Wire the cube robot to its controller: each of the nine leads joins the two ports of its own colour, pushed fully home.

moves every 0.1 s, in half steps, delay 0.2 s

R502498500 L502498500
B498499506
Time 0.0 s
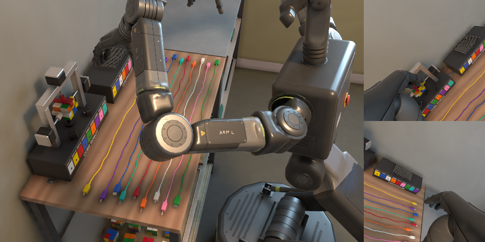C545 R517651547500600500412500548096t515488623i521606624m504606625r487607622l472604602e594630585 L454654468500600500588500452096t515512623i521394624m504394625r487393622l472396602e489647390

B493496520
B486492538
B481489553
B478487561
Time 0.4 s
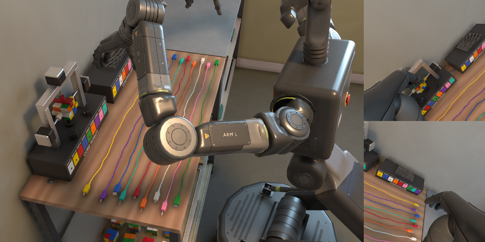C545 R515652544501600500411501545096t515488623i521606624m504606625r487607622l472604602e592630585 L455655463501600500589499455096t515512623i521394624m504394625r487393622l472396602e491647388

B477487562
B480488555
B485491541
B493496522
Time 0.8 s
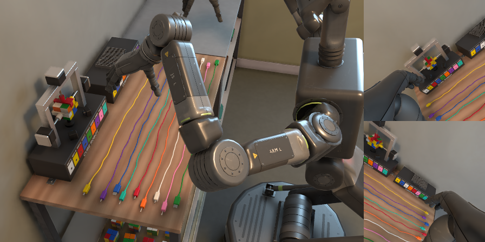C545 R514651528500600500404500529096t515488623i521606624m504606625r487607622l472604602e582630582 L469654437500600500596500471096t515512623i521394624m504394625r487393622l472396602e515647371

hold
hold
hold
hold
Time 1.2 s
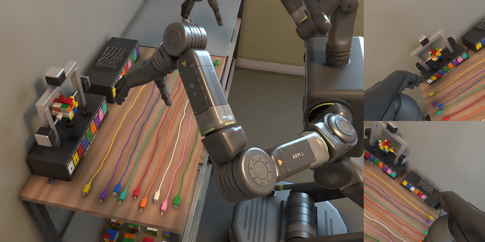C545 R513651523500600500403500523096t515488623i521606624m504606625r487607622l472604602e577630580 L473654430500600500597500477096t515512623i521394624m504394625r487393622l472396602e527648365

hold
hold
hold
hold
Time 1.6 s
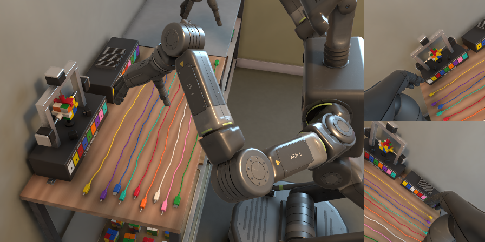C545 R513651523500600500403500523096t515488623i521606624m504606625r487607622l472604602e577630580 L473654430500600500597500477096t515512623i521394624m504394625r487393622l472396602e527647365

R502500500
R500512500e482528503 L500512502e485530509
R498530502e462560505 L500530502e467564517
R496552502500500498500e450586508 L496554502500500498500e456592523
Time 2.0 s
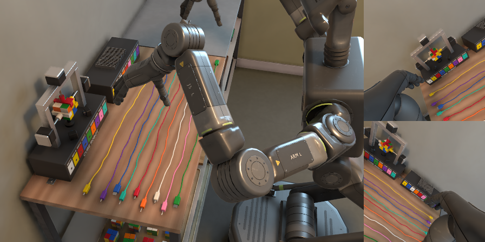C545 R513652523500600500403500523096t515488623i521606624m504606625r487607622l472604602e577630580 L473654430500600500597500477096t515512623i521394624m504394625r487393622l472396602e527648365

R494560502e452590508 L494560502e458598521
R500560500500500498500e454588508 L498560500500500498500e459596521
R504548500e462574505 L504548500e465582519
R506538500e466564503 L506538500e467570519
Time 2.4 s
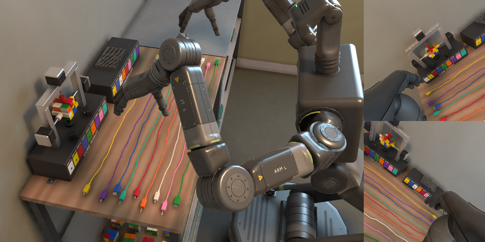C545 R511662523501600500403501523096t515488623i521606624m504606625r487607622l472604602e569645581 L472665431501600500597499477096t515512623i521394624m504394625r487393622l472396602e520663368

R506536500e466564501 L506536500e467566519
R506536500e460568499 L506534500e471560514
R508524499500500502500e461558495 L508522499500500502500e479540510
R510504497e475532494 L510502499e490514503
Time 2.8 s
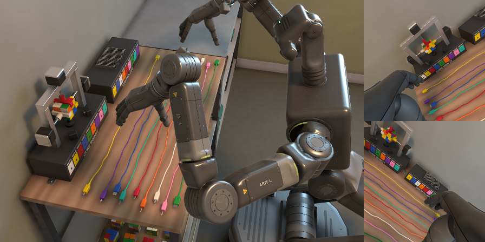C545 R512671523501600500403501523096t515488623i521606624m504606625r487607622l472604602e562659582 L472674431501600500597499477096t515512623i521394624m504394625r487393622l472396602e513678371

R510494497e490508495 L510492499
Re498500498
L504498500
R500504502
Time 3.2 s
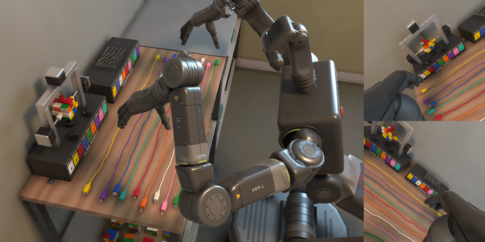C545 R513672523500600500403500523096t515488623i521606624m504606625r487607622l472604602e557666581 L473675430500600500597500477096t515512623i521394624m504394625r487393622l472396602e511683372

hold
Lm500501500
Li498500500m500515500r500508501l500501501
Li496500500m500547485r500538496l502520507
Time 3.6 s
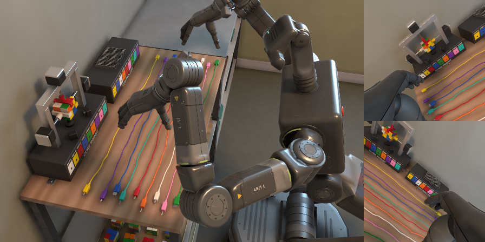C545 R513673523500600500403500523096t515488623i521606624m504606625r487607622l472604602e557666581 L473675430501600500597500477096t515512623i521394624m504394625r487393622l472396602e511683371

Li495500500m501555465r502563471l505552499
Lm502543453r502555450l507563471
Li498500500m502519463r502528451l505543452
Lr501505472l502514460
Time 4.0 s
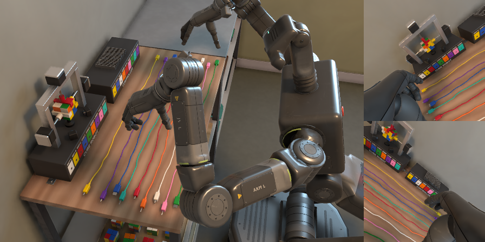C545 R513673523500600500403500523096t515488623i521606624m504606625r487607622l472604602e557666581 L473675430501600500597500477076t515512623i517395624m505446602r488446607l475433608e511683372

Ll500500484
Lr500499497l501500498
Rm500499500 Lr500500498l501500498
Ri498500500m500485500r500492501l500499501
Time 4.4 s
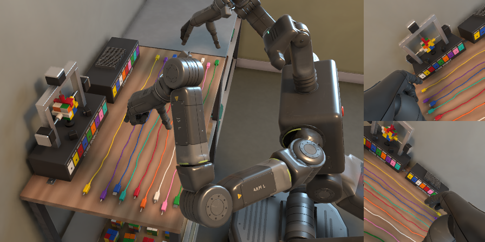C545 R513673523500600500403500523096t515488623i521606624m504606625r487607622l472604602e557666581 L473675430501600500597500477071t515512623i516395624m506457574r490460568l478462563e511683372

Ri496500500m500453485r500462496l502480507 Ll500499497
Ri495500500m501445465r502437471l505448498
Rm502457453r502446450l507437471
Ri498500500m502481463r502472451l505457452
Rr501495472l502486460
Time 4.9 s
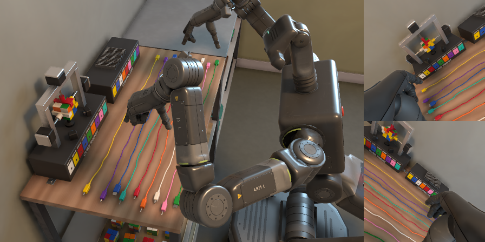C545 R513673523500600500403500523081t515488623i517606624m504562611r487568617l474581609e557666581 L473675430501600500597500477071t515512623i516395624m506457574r490460566l479461560e511683372

Rl500500482
Rr500501497
Rr500500498l501500498e508494503
Re525478506
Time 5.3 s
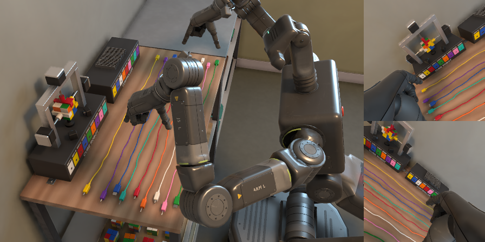C545 R513673523500600500403500523072t515488623i516605624m506543575r490540568l478539562e557666581 L473675430501600500597500477071t515512623i516395624m506457574r490460566l479461560e511683372

Re541464509
Re547460508
Re549458506
Re548458502
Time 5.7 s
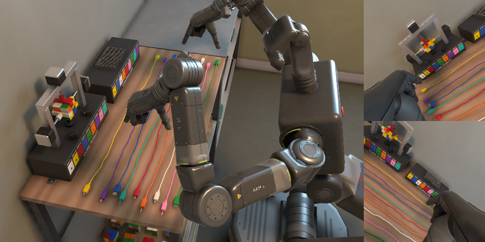C545 R513673523500600500403500523072t515488623i516605624m506543574r490540566l479539560e561662582 L473675430501600500597499477071t515512623i516395624m506457574r490460566l479461560e511683372

Re546458498
R502500500t500503501i500498501e540466497 Lt500497501i500502501
R502500496496500500500t500508501i500492501 L502498498496500502500t500492501i500508501
R503504492490502501500t500511501i500489501 L502496496494498506500t500489501i500511501e507490491
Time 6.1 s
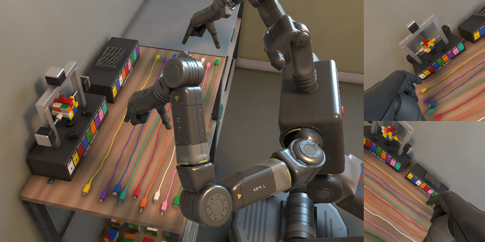C545 R513673523501600500403500523072t515488623i516605624m506543574r490540566l479539560e571653583 L473675430501600500597499477071t515512623i516395624m506457574r490460566l479461560e511683372

R505508484478504500500t500512501i500488501 L501494490489496511500t500488501i500512501e515480483
R508512475468506498500t500512500i500488500 L503492482485494513500t500488500i500512500e520472478
R511514465458508495500t500512500i500487500 L502494476481494515500t499488500i499513500e522478474
R513510457449510492500t500511500i500488500 L502494474481494517500t500489500i500512500e524474476
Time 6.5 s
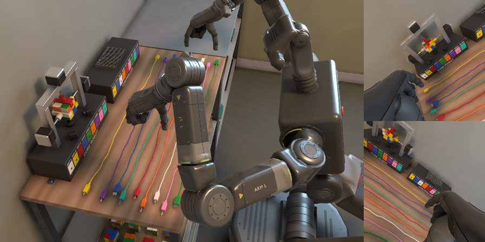C545 R513674521500600493403502524055t515499624i516594625m506543574r490540566l479539560e574652584 L473675429497600496597502478055t515501624i516406625m506457574r490460566l479461560e512681370

R516506453443512490500t500512500i500488500 L500498472481494517500t500488500i500512500e526480476
R516500451437514487500t500511500i500488500 L500498472483494515500t500490500i500512500e524482476
R518490450435514485500t500509500i500488500 L498498474483496515500t500491500i500512500e521486480
R516482451432516481500t500509500i500495500 L498500474485496513500t500491500i500505500e517494483
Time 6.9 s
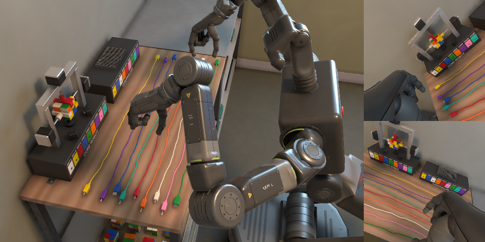C545 R516676512504592462405516528034t515512625i516579625m506543574r490540566l479539560e574657587 L473675424487598483598510481033t515488625i515421625m506457574r490460566l479461560e517676365

R512470453430518479500t500509500i499495500 L496502476487496511500t500491500i500505500e517494483
R511462455430520477500t500501499i500496499 L496502476489496511500t500498499i500504499e515496485
R507450461428520475500t500505498i500490498m500500498r500500498l500501498 L496500478489498509500t501495498i501511498m500500498r500500498l500500498e513494489
R505444465428520473500t499500500i499500500m500501500r501500500l500501500 L496504480489498509500t500500499i499500500m500499500r501500500l501500500e513498487
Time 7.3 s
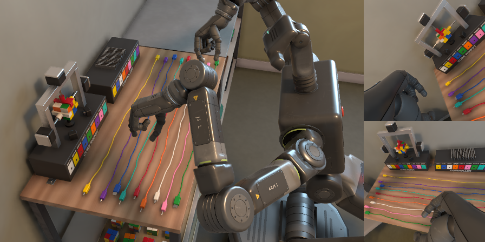C545 R519672501508565425412540525017t515524625i516569626m506543574r490540566l479539560e575664592 L472675418479594473597516483017t515476625i515431626m506457574r490460566l479461560e521674362

R496438476425520470500t500505500i500498500r500500499 L493506483489498509500t500496500i500502500m500499500r501500500
R491432483425522468500t500499501i500503501m500500501r500500501l500500501 L491504485490498507500t500502501i499496501r500500501l500500501
R483428493423522466500t500501500i500499500 L491504487490500507500i500501500
R478424502421522464500i500501500 L491506487492500507500t500497499i500505499m500500499r499500499l500500499
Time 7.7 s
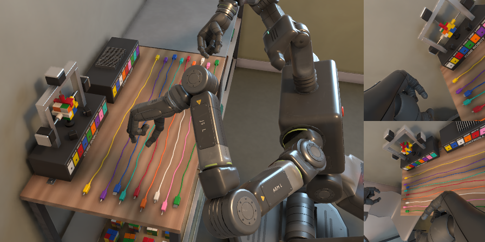C545 R519660493504521402425565511013t515527624i515565625m506544574r490540565l479540559e577669595 L470676414474590465596521483012t515473623i515435625m506456574r491460565l479461559e524673359

R471424516421522464500 L489508489492500505500t500499500i500501500m500500501r500500501l501500500
R464426525421522462500 L487508491492500505500t500494499i500504499m500500499r500500499l500500499
R455432538421522460500 L486508495492500505500t500500501i500496501m500500501r500500501l500500501
R448436548421522458500 L484508495492502505500
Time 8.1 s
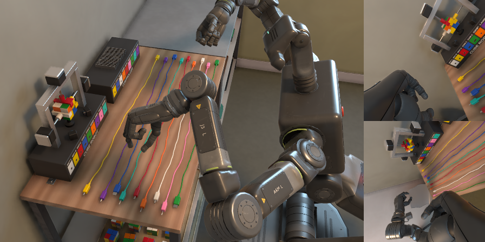C545 R514644493488471405444581482012t515528624i515565625m506543574r490540566l478539560e578674597 L468677411471587460595524482010t515472624i515438625m506456573r490460565l479461559e524675358

R442444561421522458500 L482508495492502503500
R439452569419524458500 L480510498
R434466577419524458500 L478510500494500500500
R430478584419524458500 L478512502492500501500
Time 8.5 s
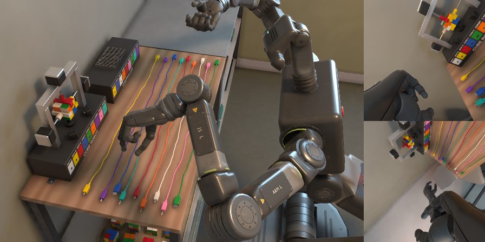C545 R502630502461435435462576447012t515528624i516565625m506543574r490540566l478539560e580674597 L464679410469584456595525480011t515472624i516435625m506456574r490460566l479461560e524676357

R427494592419524460500e527440482 L476514502492502501500
R425506598419528460500e515448481 L474516504492502501500
R424524604419530460500e497470484 L470518504494502500500
R430540604421532460500e483492491 L468518506492500501500
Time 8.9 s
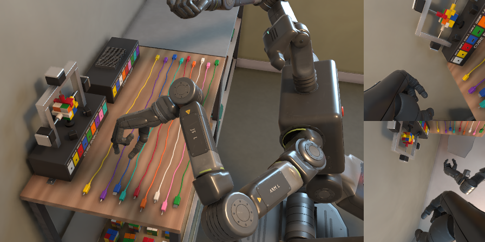C545 R487625520434427482470548418012t515528624i516565625m506543574r490540566l478539560e586664596 L459682410468582452595524478011t515472624i516435626m506456574r490460566l479461560e522677359

R448560600423532462500e484504497 L467522509492500499500
R469572593423534464500 L467522511492500499500
R495586587425538466500 L467526511492502499500
R506598580427542465500 L465530511492502499500
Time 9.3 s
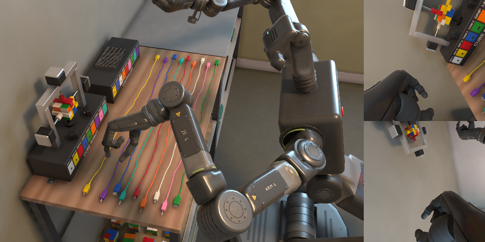C545 R472634542418452531459510409012t515528624i516565625m506543574r490540566l478539560e585661594 L452686410469579448595522477011t515472624i516435626m506456574r490460566l479461560e520678361

R510612577429546465500e479530508 L461534511490500497500
R504622576431550467500e466530505 L461536513490500495500
R500634574435554467500e458522497 L459542513488500495500
R495634571442556470500e451506486 L459544513488500495500
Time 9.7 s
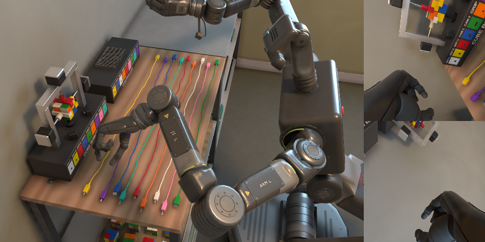C545 R471654560425497567435481426012t515528624i516565625m506543574r490540566l478539560e584663595 L445692412470577443595519475011t515472624i516435626m506456574r490460566l479461560e516680365

R495636563448558472500 L459550513488500495500
R490636555456560473500 L459554515488500495500
R489632545464558473500e424518472 L459562515485500493500
R487622535472552474500e421520466 L463564515485498493500
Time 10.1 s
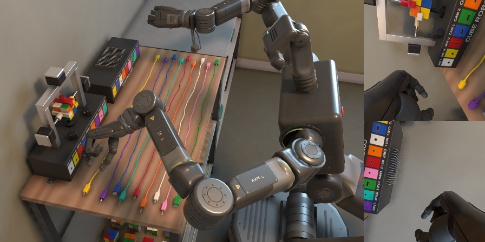C545 R471683575458541581410475465012t515528624i516565625m506543574r490540566l478539560e576667593 L437701414473573437596512474011t515472624i516435626m506456574r490460566l479461560e512682371

R488606525480546477500e425520464 L469562512487498493500
R489590519487540481500e431524463 L475556512490498495500
R491568513493532485500e441524466 L481544510490498497500
R493554511495526488500e452520470 L485536507492500497500
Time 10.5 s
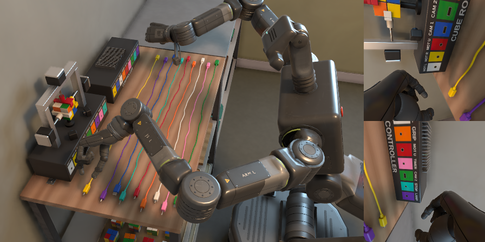C545 R470709583497562579401490505012t515528624i516565625m506543574r490540566l478539560e561671587 L429714417478568430597505474011t515472624i516435626m506456574r490460566l479461560e506686378

R496534506497518492500e466518479 L490522505494500498500
R500522504498510494500e477514486 L496516502496500498500
R500510500e487510493 L500506502
R500500500500502500500e494502494
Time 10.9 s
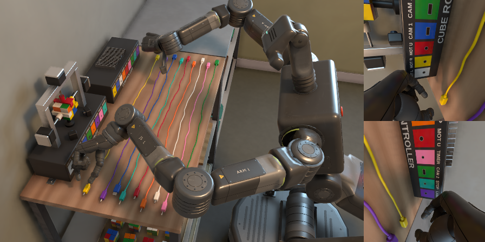C545 R469721585518564575403499524012t515528624i516565625m506543574r490540566l478539560e552675581 L425721418481565426597500475011t515472624i516435626m506456574r490460566l479461560e504688383

hold
R502496500
hold
hold
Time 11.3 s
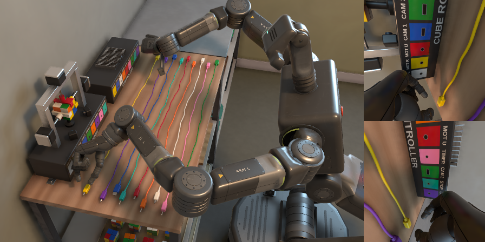C545 R469722585520564574403500526012t515528624i516565625m506543574r490540566l478539560e551675581 L425722419481564426597500475011t515472624i516435626m506456574r490460566l479461560e504689384

hold
R504496500
R504494500 L502494500
hold
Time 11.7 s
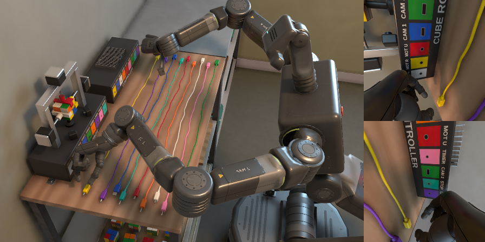C545 R469722585520564574403500526012t515528624i516565625m506543574r490540566l478539560e551675581 L425722418481564426597500475011t515472624i516435626m506456574r490460566l479461560e504689384

hold
hold
R502514500t500502500i499499500 L504514500t500498500i500501500
R504530500t500503500i500498500 L504530500t500499500
R504540500t500501500i500500501 L504540500500498500500t500499500
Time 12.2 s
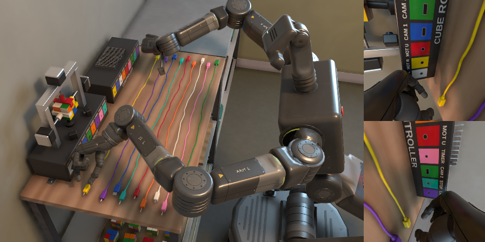C545 R469722585520564574403500526012t515528624i516565625m506543574r490540566l478539560e551675581 L425722419481564426597500475011t515472624i516435626m506456574r490460566l479461560e504689384

R504534500t500502500i500498500 L502534500t500497500i500503500
R504522500t501507498i501493498m500500498r500500498l501500498 L502522500t500495500i500505500
R504512500t500504500i500495500m500501500r500500501l501500500 L502512498t500495500i500505500
Rm500500501r500500501 Lt499495500i500506500
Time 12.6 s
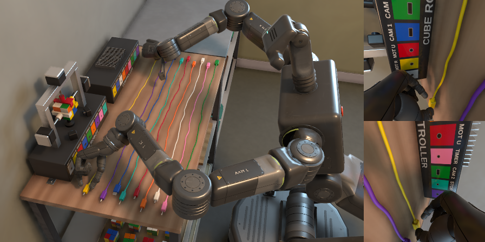C545 R469729585520564574403500526009t515530624i515565626m506543574r490540566l478539560e551678581 L425729419481564425597500476009t515470625i516436626m506456574r490460566l479461560e503692384

Rt499497501i499503501r500500501 Lt500495500i501506500
Rt500502499i500498498m500500499r500500499l500500499 Lt500498499i500502499
R500496500500498500500t500506499i501494498m500500497r500500497l500500497 L502496500500502500500t501494498i501506498m500500499r500500499l500500499
R502482494500490500500r500500497 L504482500500510500500t501490496i502510496m500500497r500500497l501500497
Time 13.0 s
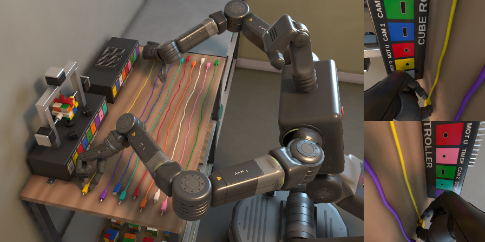C545 R469730585520564574403500526004t515533624i515560626m506543574r490540566l479539560e551679581 L425730418481564425597500476002t515466625i516441626m506456574r490460566l479461560e503693384

R501464488500480500500t500504500i500496500m500500497r500500497 L506464502500520500500t501488496i502512495
R500446476500466502500m500500497r500500497l500500498e529472516 L508446503500534500500t501491497i502510496m500500497r500500497
R497440462500456502500t501504499m500500497l500500498 L513440507502544500500t501494498i501507498m500500497r500500497l501500497
R491438438498448500500t501505499i501495499m500500497r500501498l500501498 L513438511502550500500t501495499i501505499m500500497e532480443
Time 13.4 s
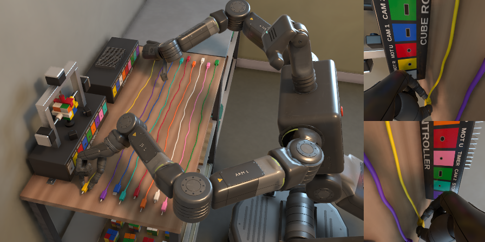C545 R469728584515564575402500519002t515534624i516559625m507544571r490540563l479540557e552678583 L425728419477564427595500469001t515465624i516442625m506456572r490460564l479461558e505692381

R486442417498448500500t501506498i501494498 L515444515502550500500t501494499i501506499m500500497r500500497l500500498e530480452
R480454393500448500500i501495499m500500498r500501499l500501499 L517454519500550502500t501493498i501508498m500500497r500499498l500499498
R474470376500448502500r500501499 L522470520500552500500t501491497i501509497m500500497r500499498
R470484364498448502500e470492474 L520482523502552500500t501490497i501510497m500500497r500499498l500499498
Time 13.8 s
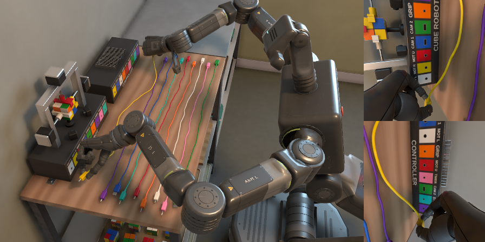C545 R466716573490565576401500487002t515534624i516559625m507544568r490540560l479540555e559672586 L427716421455564438581500442002t515465624i516441626m507456569r490460561l479461555e511688371

R467494360498448500500i501494498e461496467 L520492525502550500500t501492498i501508497m500500497
R466500364498448500500e459500465 L516500525502550500500t501490497i501509497r500499498l500499498
R464506372500448500500t501506498i501493497m500500499r499501499l500500499e462508469 L512508525500550500500t501489497i502511496m500499498
R459512389498448502500t501508498i501492497m500501498r499501498e466512473 L504514524500552500500t501488496
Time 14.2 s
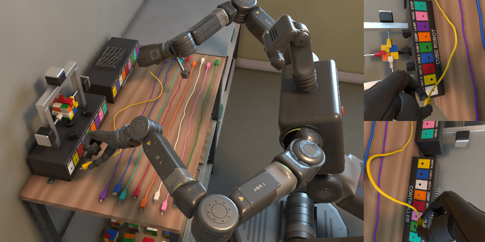C545 R460712547464565567411499454002t515535624i516559626m507544567r490541560l478541554e554670581 L429712427436564457556501417001t515465624i516442626m507456565r490459558l479459553e517688362

R459518405498448502500t501509497i501491497l500501498e470518478 L498520520502552500500r499499499
R463526433498448502500t501511497i501491497m500501498r500501498e481520489 L491524515502552500500
R467528458498446500500t501512497i501490497m500500498r500501498l500501498e488522497 L485524511500550500500i501512496r499499499
R475526484498446500500 L483522507500550500500
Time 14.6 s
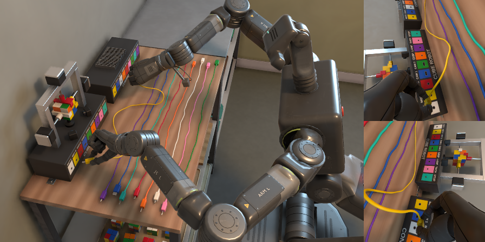C545 R452715523443565551433499426002t515534624i516558625m507545565r490542558l478541553e547672575 L430715432426565482525501403001t515465624i516442626m507455563r490458557l478459552e520690358

R480522500498450500500i502489496 L484518505500550502500
R486516507498458502500m500500499 L488516503502542502500
R491508509498468502500 L492508503502532502500t502491497i502510496r500499499
R496504506500482502500t501509497i501491497 L496504502500518500500t501494499i501507498r500499500
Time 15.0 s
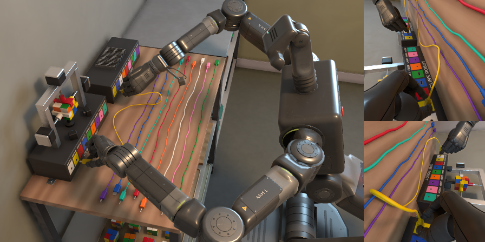C545 R446720516429565527463499407001t515535624i516558625m507545563r490543556l478542551e546674575 L426721434424565507492501400001t515465624i516442626m507455563r490458556l478459551e519694359

R498500504t501506498i500494498 L498500502t501495499i501505498m500501501r500500501l500500501
Rt501505499i500496499m500500502r500499501l501499501 Lm500501502r500501502
Rr500499502l501499502 L500496500m500501503r500501502l501501502
Rm500499503
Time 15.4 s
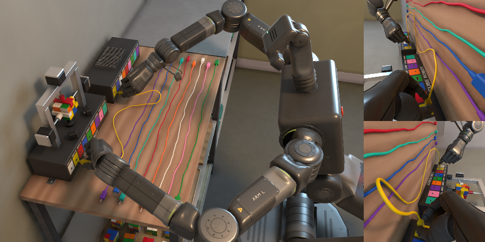C545 R444722516425564516477498403002t515535624i516558625m507545563r490543556l478542551e547677576 L424722435426564519477502403002t515466625i516442626m507455563r490457556l478459552e517698361

Rr500500502 L502496502
hold
hold
hold
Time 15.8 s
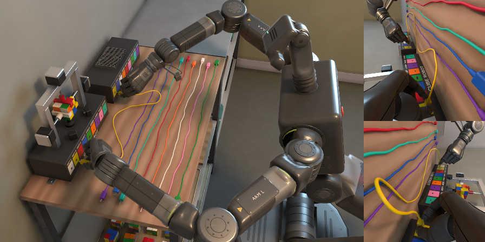C545 R443722516425564517477498403002t515535625i516559625m507544566r490542558l478541553e547677576 L424722435426565519477502403002t515465625i516441625m507456566r490458558l479459553e517698361

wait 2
R500498502498502502500 L500496504
R498496502498506502500 L496494506
R496496502 L492494507
R494496502e493494490 L492494505
R494498502e491498491 L494496504
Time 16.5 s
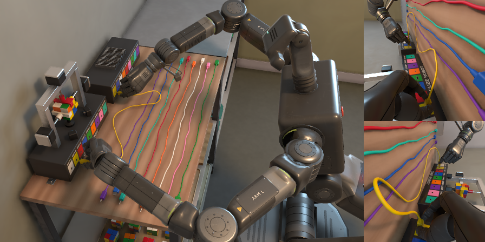C545 R443722517425564517475497403002t515535625i516559625m507544566r490542559l478541553e547677576 L424722435426565519477502403002t515465625i516441625m507456566r490458559l479459553e516698362

R494498502e494504494 L496496504500500500500
R498498502
Ri501494498m500500501l500499501 Lt500493498i501506499r500500501
Rt500506498i501493498 Lt499492497i501508498r500499500
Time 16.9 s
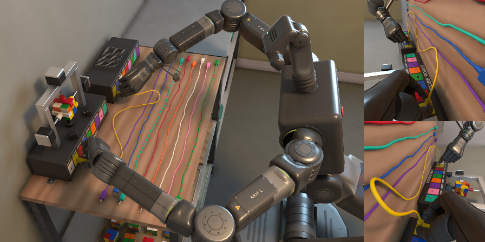C545 R442722517425564518474497403002t515535625i516559625m507544566r490542559l478541553e546676575 L422722436426565519477502403002t516466625i516441625m507456566r490458559l479459553e515698363

Rt500508497i501492497m500501499r500500499l500500499 Lt499491497i501509497m500500498r500499499l500499499
Rt500509497i501491497m500501498r500501498 Lt499490497i501511496m500499498r500499498l500499498
R500498502t501518493i503483493r500500499 L498498500t501482493i503519492m500500499r500500499l500500499
R496500504t503529487i505473487 L494500500t503470487i506529486
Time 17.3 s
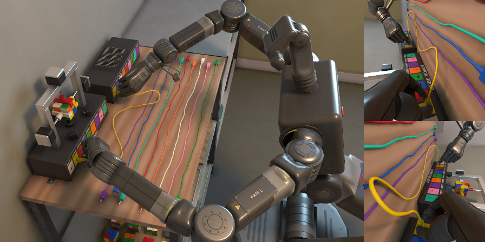C545 R441722517425564518474497403001t516535624i516558625m507544566r490542559l478540554e546676575 L422722436426565519477502403001t516465624i516441626m507456566r490458559l479459553e515698363

R492500507t504534483i507467482r500500499 L490500501t504465483i507533482m500500499r500500499
R487500511m500500499l500501499 L484502501l500499499
R483500513m500500498r500501498 L480502502i507533482
R481504515 L478504500m500500499r500499499
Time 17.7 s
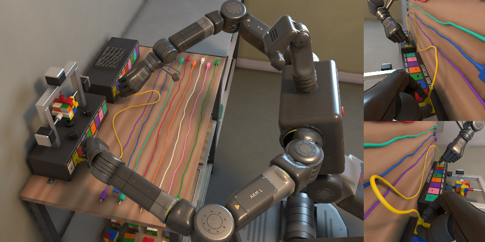C545 R441722517425564518474497403000t516536624i516558625m507545565r490542558l478541552e545677575 L422722436426565519477502403000t516464624i516442625m507456565r490458558l478459552e515698364

R481504517 L480504500t503467483
L486504499500498500500
hold
hold
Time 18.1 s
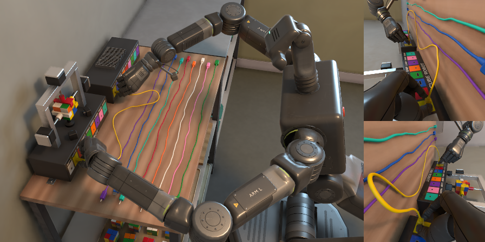C545 R440722518425564517475497403000t517537623i516558625m507545563r490543556l478542551e544679574 L420722436426565519476502403000t516463624i516442625m507455563r490457556l478458551e513698366

hold
hold
R485502517 L482504495
R485502519t502525489i504474488 L479504494t502474489i505527488
R495500510t500509497i501491497 L492500497t500491497i501510497
